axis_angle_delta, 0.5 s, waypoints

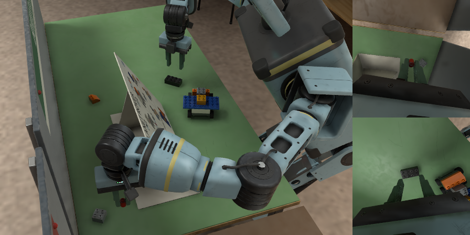R 417 -222 90, -1 0 -100, -88 47 1, 41. L 590 424 137, 1 0 -100, 99 16 1, 14. Base. Camera 495 1019 981, -5 -73 -69, -100 6 1

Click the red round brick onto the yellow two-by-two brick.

right position: 0.0 0.0 0.0
left position: -9.5 -2.8 6.3; rotation: -0.08 0.11 0.99 5.9; gripper: 0.0
base: 0.0 0.0 0.0
